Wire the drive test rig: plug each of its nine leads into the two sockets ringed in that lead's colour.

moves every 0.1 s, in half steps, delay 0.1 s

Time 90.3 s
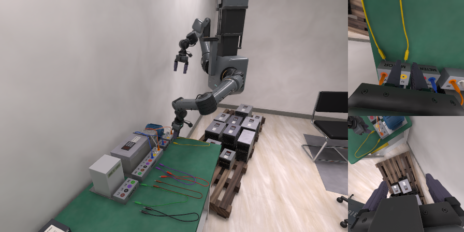C526 R509586628484598492426493567094e560509702 L498689539482598509456500410025e540594471

L500526500
L500540500501498502500
L500546500
L500544500
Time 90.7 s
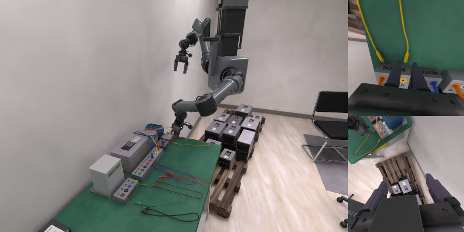C526 R509586628484598492426493567094e560509702 L498695539481598509456499410025e540598472

L500538500
L500528500e499508503
L500518500
L500508500
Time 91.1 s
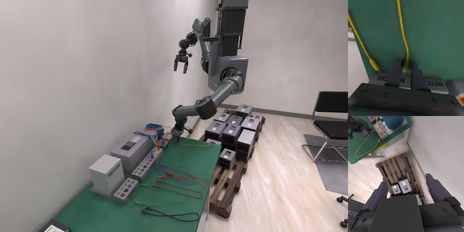C526 R509586628484598492426493567094e560509702 L498703539481598509456499410025e540601473

hold
hold
L500500500502500499475
hold
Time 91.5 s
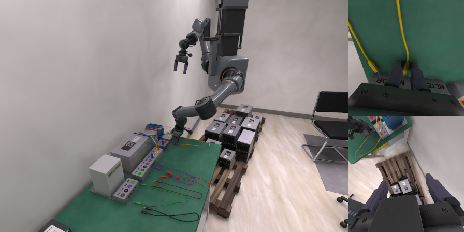C526 R509586628484598492426493567094e559509702 L498703539481598509456500410025e540601473

hold
hold
hold
hold
